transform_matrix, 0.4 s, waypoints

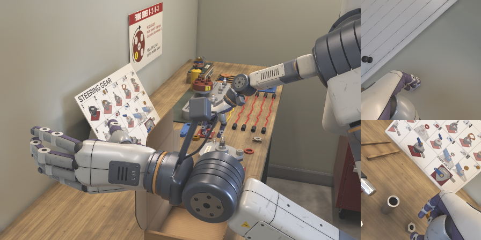R 607 -432 47, 0 0 -100, 89 45 0, 17, tips 15 25 124, 15 70 125, 6 43 74, -10 40 66, -22 39 60. L 400 467 458, 91 -40 3, -40 -91 -9, 96, tips 15 12 123, 21 -106 124, 4 -106 125, -13 -107 122, -28 -104 102. Base. Camera -20 886 725, 46 -79 -39, -86 -51 2
right matrix: -0.446 0.895 0.000 0.607 0.895 0.446 0.004 -0.432 0.003 0.002 -1.000 0.047; gripper: 0.017; thumb: 0.015 0.025 0.124; index: 0.015 0.070 0.125; middle: 0.006 0.043 0.074; ring: -0.010 0.040 0.066; little: -0.022 0.039 0.060
left matrix: -0.062 -0.399 0.915 0.400 -0.070 -0.912 -0.403 0.467 0.996 -0.089 0.029 0.458; gripper: 0.096; thumb: 0.015 0.012 0.123; index: 0.021 -0.106 0.124; middle: 0.004 -0.106 0.125; ring: -0.013 -0.107 0.122; little: -0.028 -0.104 0.102
base: 0.000 0.000 0.000

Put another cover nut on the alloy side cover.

right matrix: -0.447 0.895 -0.005 0.608 0.895 0.447 -0.001 -0.432 0.001 -0.005 -1.000 0.016; gripper: 0.016; little: -0.021 0.039 0.060
